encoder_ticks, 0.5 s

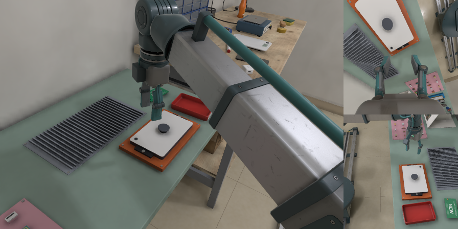R joints 25 104 128 128 0 -104 -86, 680 -293 158, 0 1 -100, -88 48 0, 53. Torso joints 527. Camera 403 129 509, 37 -72 -58, -85 -51 10
2333,3230,128,128,2053,866,1067,53,527

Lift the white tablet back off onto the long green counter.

2420,3194,152,152,2049,900,713,54,527
